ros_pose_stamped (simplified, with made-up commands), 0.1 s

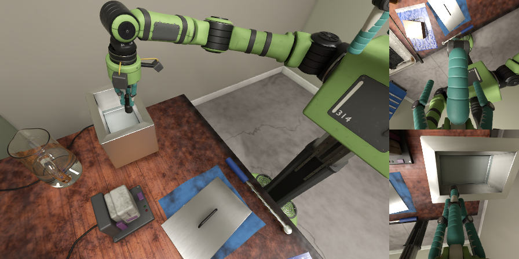R 592 -442 1156, 13 -9 -99, 49 -86 14, 17. L 349 -26 1457, 0 0 -100, 0 -100 0, 102. Camera 657 10 1552, -37 -50 -79, -84 53 6
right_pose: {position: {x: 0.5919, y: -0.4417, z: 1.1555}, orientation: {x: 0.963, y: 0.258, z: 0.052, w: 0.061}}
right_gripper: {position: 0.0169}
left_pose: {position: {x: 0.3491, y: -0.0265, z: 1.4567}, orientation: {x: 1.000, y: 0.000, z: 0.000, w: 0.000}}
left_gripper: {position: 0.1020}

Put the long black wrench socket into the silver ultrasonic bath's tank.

right_pose: {position: {x: 0.6066, y: -0.4514, z: 1.1100}, orientation: {x: 0.962, y: 0.259, z: 0.056, w: 0.067}}
right_gripper: {position: 0.0000}
left_pose: {position: {x: 0.3486, y: -0.0265, z: 1.4568}, orientation: {x: 1.000, y: 0.000, z: 0.000, w: 0.001}}
